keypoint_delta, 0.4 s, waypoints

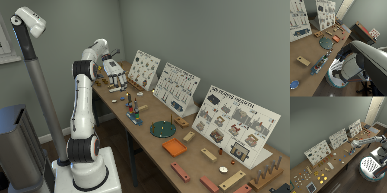R -208 578 1222, 0 100 0, 61 0 -80, 50, tips 21 31 177, 33 102 178, 9 102 178, -14 57 94, -31 56 84. Base. Camera 827, -3 48 88, 100 7 0

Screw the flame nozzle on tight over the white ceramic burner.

done
